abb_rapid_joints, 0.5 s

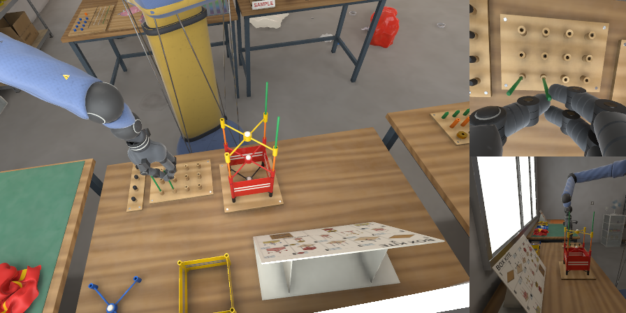R joints 89 61 -123 111 -55 -8 70, 597 -405 155, -2 10 -99, 42 91 8, 0, tips 0 -8 176, 15 10 178, -15 7 176. Torso joints 884. Base. Camera 1150 -404 869, -54 27 -80, 53 85 -7
MoveAbsJ [88.5,61.2,-122.6,110.9,-54.8,-7.8,70.4], vmax, fine, tool0;
g_MoveTo 0.0;
Set_thumb [0.0,-8.4,175.9];
Set_index [15.2,10.1,177.9];
Set_middle [-15.2,6.7,176.5];
Set_torso [884.2];
Set_base [0.0,0.0,0.0];

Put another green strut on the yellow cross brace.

MoveAbsJ [95.1,59.6,-119.8,113.8,-62.0,-3.5,76.1], vmax, fine, tool0;
Set_thumb [0.0,-2.7,174.4];
Set_index [15.2,4.2,176.2];
Set_middle [-15.2,4.6,176.1];
